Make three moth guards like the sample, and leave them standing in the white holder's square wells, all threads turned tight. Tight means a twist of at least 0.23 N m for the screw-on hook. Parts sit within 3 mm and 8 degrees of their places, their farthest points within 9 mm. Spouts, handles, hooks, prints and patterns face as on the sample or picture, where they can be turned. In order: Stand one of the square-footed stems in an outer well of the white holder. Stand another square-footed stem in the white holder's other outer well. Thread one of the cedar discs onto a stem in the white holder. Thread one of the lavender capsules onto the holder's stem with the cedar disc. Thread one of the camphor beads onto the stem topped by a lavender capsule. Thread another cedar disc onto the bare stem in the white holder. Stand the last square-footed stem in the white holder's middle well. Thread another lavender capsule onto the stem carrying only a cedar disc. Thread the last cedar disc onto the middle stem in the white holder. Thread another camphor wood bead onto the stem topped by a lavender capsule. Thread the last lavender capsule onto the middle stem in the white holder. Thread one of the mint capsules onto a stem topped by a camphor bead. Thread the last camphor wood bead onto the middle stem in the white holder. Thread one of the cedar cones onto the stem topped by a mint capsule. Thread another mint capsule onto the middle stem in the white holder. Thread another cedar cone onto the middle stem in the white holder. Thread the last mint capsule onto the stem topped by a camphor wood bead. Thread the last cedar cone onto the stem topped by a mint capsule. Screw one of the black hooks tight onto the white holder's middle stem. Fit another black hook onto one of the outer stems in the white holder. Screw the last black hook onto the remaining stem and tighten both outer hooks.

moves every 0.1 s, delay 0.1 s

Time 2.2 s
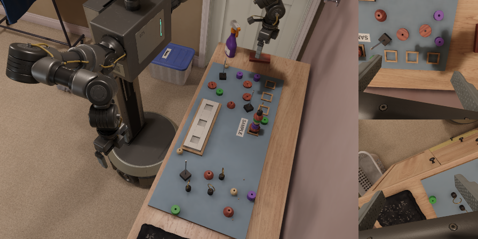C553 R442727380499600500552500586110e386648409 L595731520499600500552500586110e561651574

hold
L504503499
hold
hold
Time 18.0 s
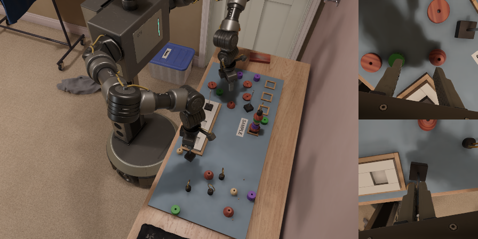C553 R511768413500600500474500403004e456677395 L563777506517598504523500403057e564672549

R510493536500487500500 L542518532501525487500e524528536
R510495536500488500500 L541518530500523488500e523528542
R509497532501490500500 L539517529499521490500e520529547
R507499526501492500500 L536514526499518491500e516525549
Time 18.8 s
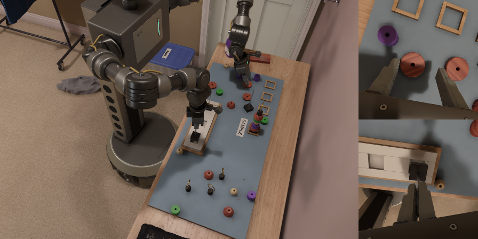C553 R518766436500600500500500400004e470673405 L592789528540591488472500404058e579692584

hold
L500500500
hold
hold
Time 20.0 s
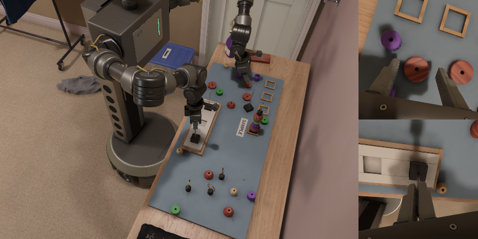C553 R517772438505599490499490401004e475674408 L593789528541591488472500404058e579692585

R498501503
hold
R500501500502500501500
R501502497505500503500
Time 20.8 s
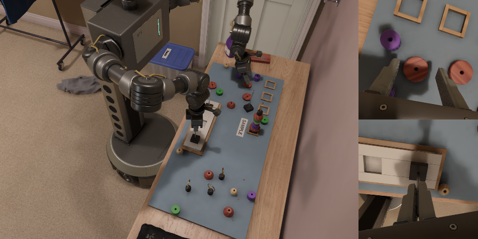C553 R517774437501600499500499400004e473677405 L593789528541591488472500404058e579692585

hold
R500500500500500500500
L500501500
R500501499 L500505500
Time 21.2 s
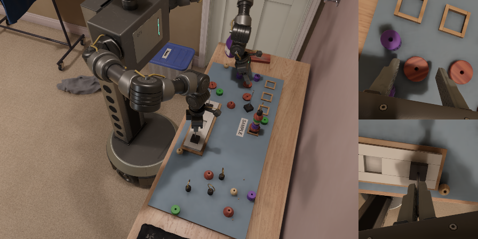C553 R517774437501600499500499400004e472677405 L593789528541591488472500404058e579692585

R500502499501500501500 L500510500
R500502499 L500515500
R501502499501500500500 L500519500
L499517500
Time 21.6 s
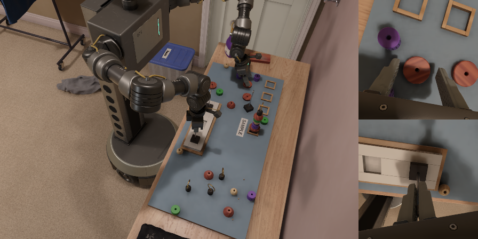C553 R518774436500600500500500400004e472678405 L593795528540591488472500404058e579697585

L499512500
R499500500 L500507500
R499501500500500500520 L500504500500500500483
R500500500
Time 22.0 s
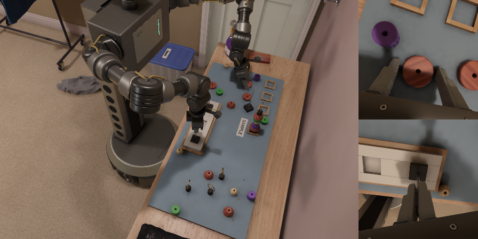C553 R518775436500600500500500400004e472678405 L593799528541591488472500404058e580699584

L500501500
R500499500
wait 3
L500501500500500500490
hold
hold
R499497500 L497495498
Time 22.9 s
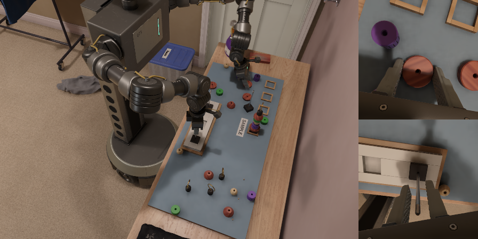C553 R517775436500600500500500400024e472678405 L593799528541591488472500404047e580700584

R498494500 L492489495
R492492500500499500500 L482480488
R484491500500497499500 L472475482e495478472
R476495498500491498500 L465471478500502500500e492474465
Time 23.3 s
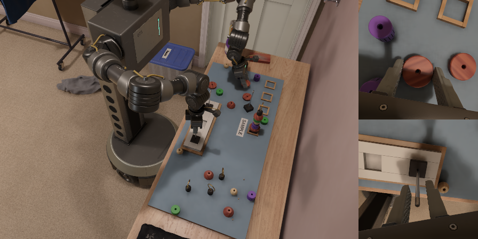C553 R514772437501600500502500400024e469676403 L586792524540591488472499404047e579694578

R471501496501485496500 L462470476501503500500
R471509495502479495500 L462469475501503500500
R474516493502475494517 L462470475500503500500e483471461
R478522489502474493500 L462471475500504500500e476462459
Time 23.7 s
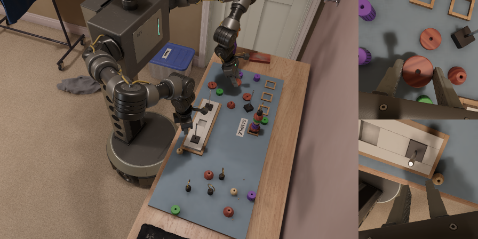C553 R503775434507600503530501405024e457679395 L570779513540590486467500405047e573682562

R483524487503474493500 L461471475500505500500e473461461
R489524486503477494500 L460470474501505500500e472466465
R495522485503480495500 L460471474500504501500e468466468
R501518486503484497500 L461473475500504501500e462463469
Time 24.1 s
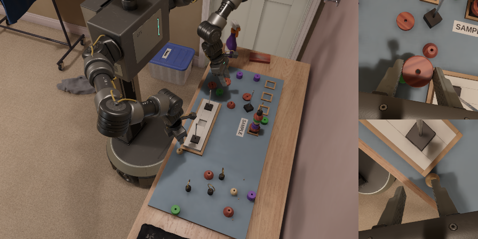C553 R498785428514598511560500420041e445688388 L553767502539590484461500408047e561667547

R503513488502489498500 L461474475500504500500e463468472
R504509491501493498500 L462478475500503500500e467478474
R504505493500496499500 L463482476500503501500e470484477
R504503496 L469487480e475489481
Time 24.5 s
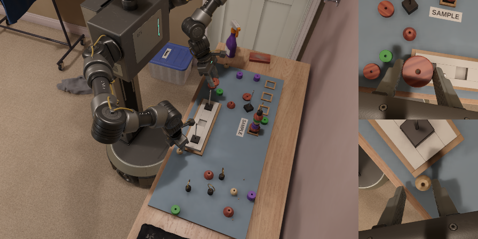C553 R499789424515598514569500428041e442692386 L537757492538591482457500410047e546656535

R502502499 L477493486500501500500
R501501500 L486498491
R501500500 L493500495
L497501498
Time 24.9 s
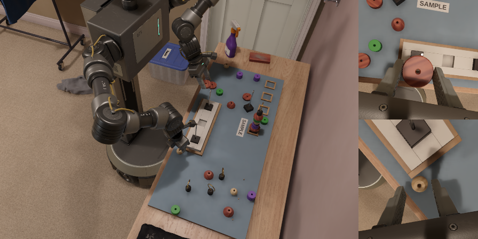C553 R500790424515598514569500428041e443692387 L530755487538591482456500410047e540655530

hold
L500500500
L500499500500501500500
hold
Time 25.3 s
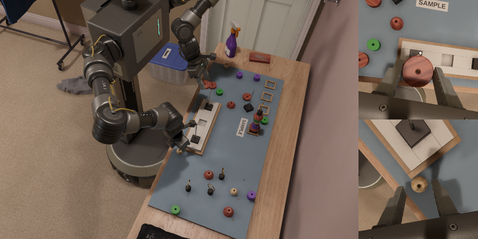C553 R500790424515598514569500428041e443692387 L530756487538591482456500410047e540655530

hold
L505501498
L510501496
L514502494
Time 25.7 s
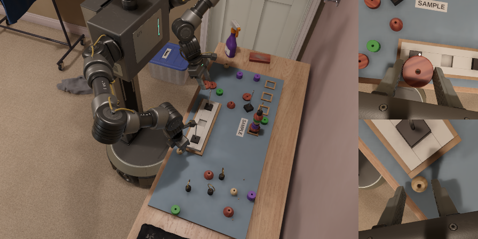C553 R500790424515598514569500428041e443692387 L532756486538591481455500411047e541655531

L515503493
L511504494
L506505496
L502505499
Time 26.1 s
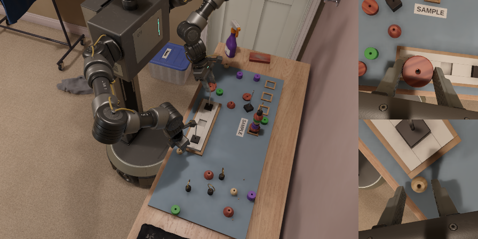C553 R500790424515598514569500428041e443692387 L537757484538591482455500410047e544658531

L501505500
L500505500
L500506500
L500510500
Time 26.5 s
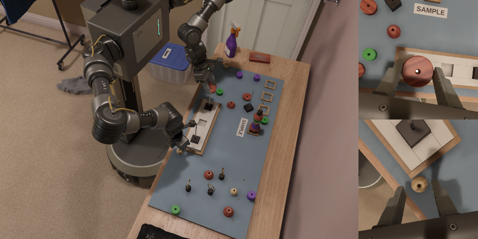C553 R500790424515598514569500428041e443692387 L537760484538591481455500410047e544660530

L500516500
L499529500
L500540501
L500546500e502535482
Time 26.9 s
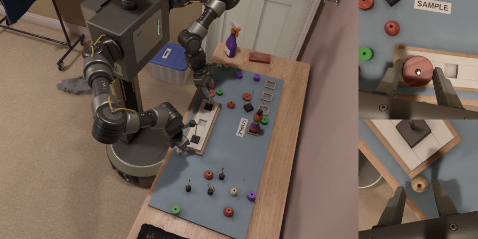C553 R500790424515598514569500428041e443692387 L537771484538591482455501411047e546669525

L500546500e502535484
L500539501e501531487
L499530501e503526492
L500517501e503519496
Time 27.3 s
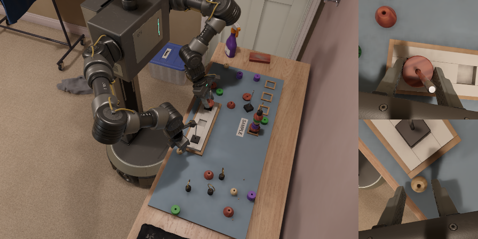C553 R500790423515598514569500428041e443692387 L537788484538591482455500411047e547682520

L500507500500500500513e504512500
hold
hold
hold
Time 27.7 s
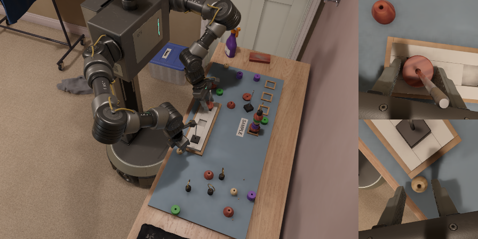C553 R500790424515598514569500428041e443692387 L537790484538591481455500411060e548685520

hold
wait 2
L496495505
L493490511
L497486525500499500500
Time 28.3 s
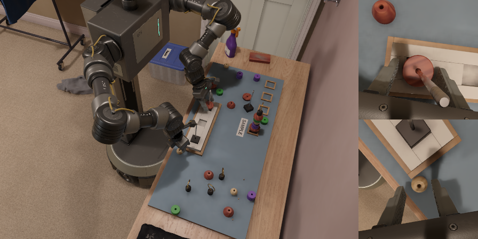C553 R500790424515598514569500428041e443692387 L536788485538591481455500411060e547683520

L505485538
L518488546500498500500
L529494548500496500483
L537499545500495500500e532497542
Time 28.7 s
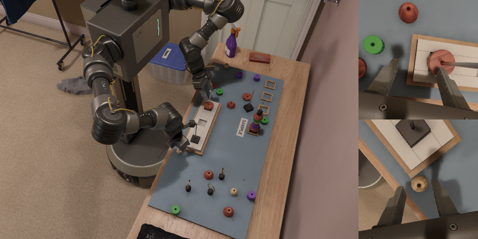C553 R500790423515598514569500428041e443692387 L538783498538591482457500410060e552679527

L540503542500496500500e533500548
L541504541500496500500
L541505540500495500500
L542506539500495500500
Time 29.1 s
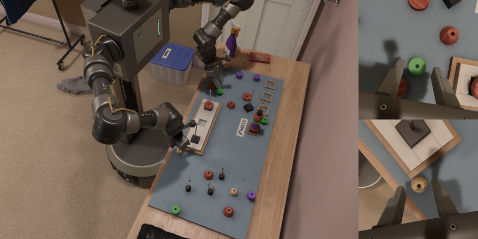C553 R500790423515598514569500428041e443692387 L557784518539591484463500407043e569680554

L543507538500495500500e525519570
L542507537500496500500e519521571
L539507535500496500500e513523569
L531505529e506522556
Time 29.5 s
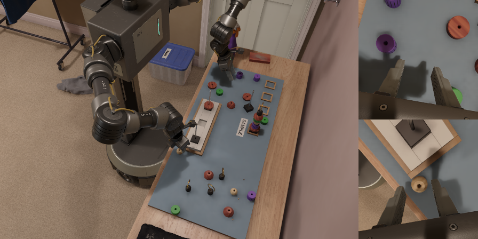C553 R500790424515598514569500428041e443692387 L574787534540591487470500405043e578687584

L522505523500498500500e502516542
L514503514e500509525
L508502507
hold
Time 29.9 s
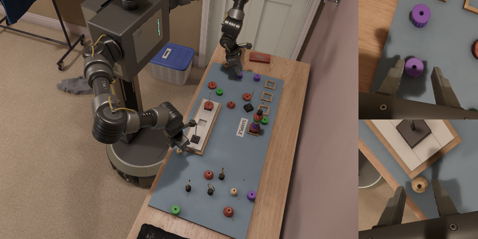C553 R500789424515598514569500428041e443692387 L583789543540591488472500404043e578692597

hold
hold
L500504500
L500508500
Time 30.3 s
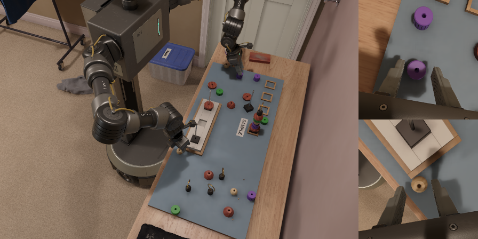C553 R500790424515598514569500428041e443692387 L583790543540591488472500404043e579693597

L500512500
L500514500
L500513500
L499510500
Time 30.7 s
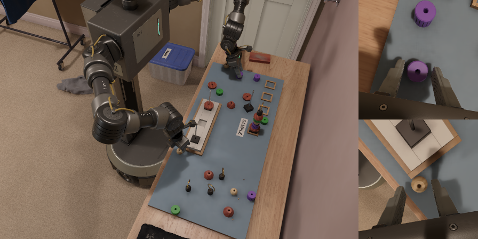C553 R500790424515598514569500428041e443692387 L584794543540591488472500404043e579696597

L499506500
L499503500500500500486
L500501500
L500501500
